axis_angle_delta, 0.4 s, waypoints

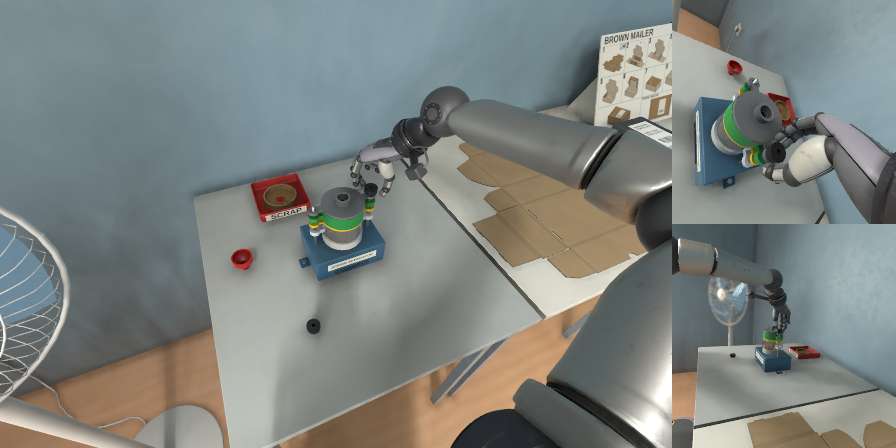R 528 -273 175, 0 -1 -100, 80 60 -1, 33, tips 12 16 105, 20 62 105, 5 62 105, -8 34 55. Base. Head -22 48. Camera 124 -32 581, 62 -26 -74, -38 -92 0

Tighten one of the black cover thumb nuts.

position: 0.0 0.0 0.0; rotation: 0.00 0.00 1.00 52.7; gripper: 3.3; thumb: 0.0 -0.1 0.0; index: 0.0 0.0 0.0; middle: 0.0 0.0 0.0; ring: 0.0 0.0 0.0
base: 0.0 0.0 0.0
head: 0.1 0.0
